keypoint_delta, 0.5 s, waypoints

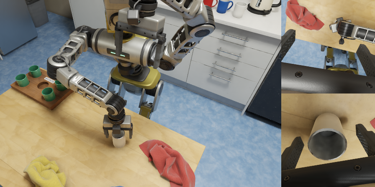R -89 829 531, 0 100 0, 100 0 -3, 94. L -6 368 493, -10 98 -18, -88 0 47, 110. Base. Camera 1691, 1 72 69, 100 -1 0

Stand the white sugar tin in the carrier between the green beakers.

R499505500506500499496500499 L500500500 B500500500
